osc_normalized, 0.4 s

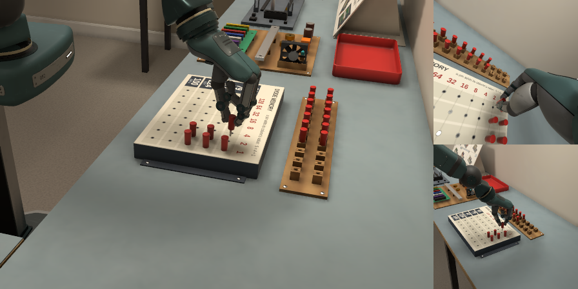R 566 -220 76, 0 0 -100, 91 -42 0, 0, tips 15 36 124, 16 56 125, 7 45 63. Camera 631 -936 447, -11 86 -51, 99 15 4

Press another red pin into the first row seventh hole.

[-0.023, -0.003, -0.030, 0.000, 0.000, 0.000, 1.00, -0.001, -0.055, 0.018, -0.007, 0.049, 0.023, 0.000, 0.000, 0.007]
